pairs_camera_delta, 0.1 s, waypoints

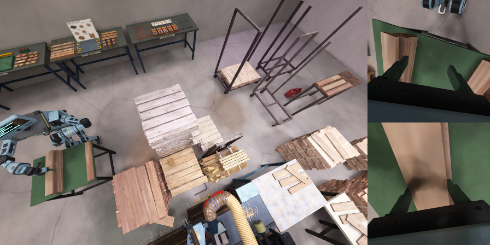R -1593 582 1454, -3 39 92, 92 -35 18, 76. L -1498 273 1508, -39 51 77, 83 -16 53, 90. Base. Camera 1716, 2 -40 -92

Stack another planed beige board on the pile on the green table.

R: position x=+16 y=-2 z=+17 rotation rx=+0.0 ry=+0.0 rz=-0.1 grip=-10 | L: position x=+0 y=+1 z=+0 rotation rx=+0.2 ry=+0.1 rz=+0.0 | base forward=+0 left=+0 turn_left=+0.0
